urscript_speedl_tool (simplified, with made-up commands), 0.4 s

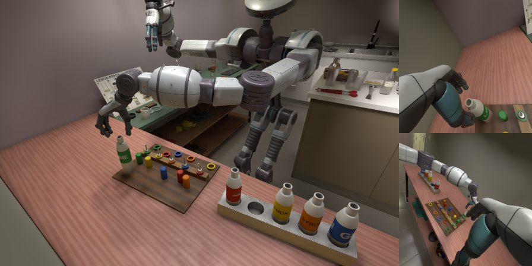R -229 161 1162, 0 100 0, -11 0 -99, 119, tips 21 -14 152, 30 130 154, 6 130 155. L -368 442 759, 0 100 0, 100 0 -8, 66, tips 22 -15 153, 34 -101 155, 9 -101 155. Base. Camera 677, -2 52 85, 100 4 0

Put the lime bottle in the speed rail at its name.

right: speedl(in_tool([0.000, 0.000, 0.000, 0.00, 0.00, 0.00]), a=5)
right: rq_move(0)
right: set_thumb([0.000, 0.000, 0.000])
right: set_index([0.000, 0.000, 0.000])
right: set_middle([0.000, 0.000, 0.000])
left: speedl(in_tool([-0.002, -0.001, 0.149, 0.00, 0.00, 0.00]), a=5)
left: rq_move(114)
left: set_thumb([0.000, 0.000, 0.000])
left: set_index([0.000, 0.000, 0.000])
left: set_middle([0.000, 0.000, 0.000])
set_base([0.000, 0.000, 0.000])
